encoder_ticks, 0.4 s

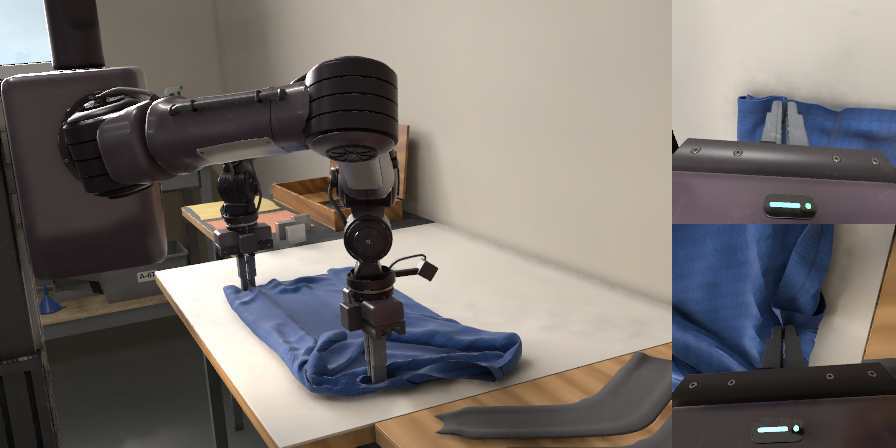R joints 101 45 -122 117 -65 -3 -24, 396 -188 837, 0 0 -100, 4 -100 0, 2. L joints 109 83 -129 122 -71 -9 39, 337 356 837, 0 0 -100, 100 4 0, 5. Torso joints 710. Base. Camera 11 -1168 1307, 32 92 -22, 94 -34 -8
3197,2562,663,3376,1306,2008,1775,2,3285,2997,579,3440,1236,1942,2489,5,710,0,0,2048

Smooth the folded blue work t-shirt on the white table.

3197,2566,662,3376,1307,2008,1771,5,3284,3003,578,3443,1236,1939,2487,7,709,0,0,2048
